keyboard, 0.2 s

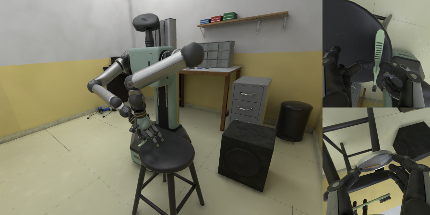R -86 510 821, 67 70 -25, 57 -27 77, 60, tips 0 -42 145, 23 44 147, 0 36 147, -23 36 147. L -96 439 687, 12 99 6, -85 8 53, 8, tips 0 15 129, 23 -84 142, 0 -10 131, -23 -84 142. Camera 933, -2 35 94, 100 5 0

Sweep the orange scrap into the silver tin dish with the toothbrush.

R> a3 r26 w5 x3 L> d28 r1 w3 i1 q13 x8 middle 0 0 -1
